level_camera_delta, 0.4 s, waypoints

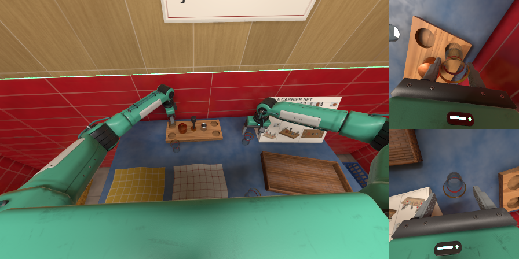R 338 631 452, -1 100 0, -100 -1 9, 84. L -155 644 582, 0 100 1, -31 -1 95, 57. Base. Camera 752, 0 80 60, 100 0 0

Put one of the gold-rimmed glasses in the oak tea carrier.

R500500500 L497505498500500500490 B500500500
